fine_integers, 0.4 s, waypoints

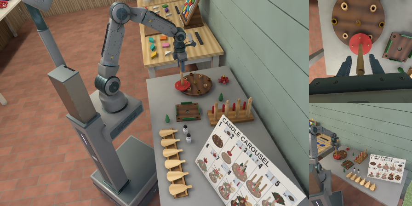R 476 -213 190, 0 0 -100, -57 -82 0, 45. Base. Camera -507 -926 1027, 51 53 -67, 62 -78 -14
47636,-21272,19025,-29969,9402,15,4524,0,0,0

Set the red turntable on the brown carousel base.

47669,-21265,19033,-29970,9400,11,1165,-5,0,-1
